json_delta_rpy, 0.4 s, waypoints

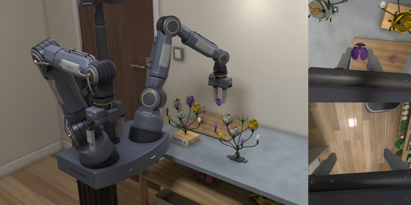R 358 -337 416, 0 0 -100, 0 100 0, 110. L 206 540 248, 0 0 -100, -100 -1 0, 36. Base. Camera 1239 -1063 973, -63 68 -36, 74 67 -4

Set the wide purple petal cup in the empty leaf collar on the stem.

{"right": {"position": {"x": 0.3, "y": 0.0, "z": -0.1}}, "left": {"position": {"x": 144.2, "y": -39.3, "z": 35.4}, "rotation": {"roll": -0.1, "pitch": -0.1, "yaw": 0.0}, "grip": 0.31}, "base": {"forward": 0.1, "left": -0.2, "turn_left": 0.0}}
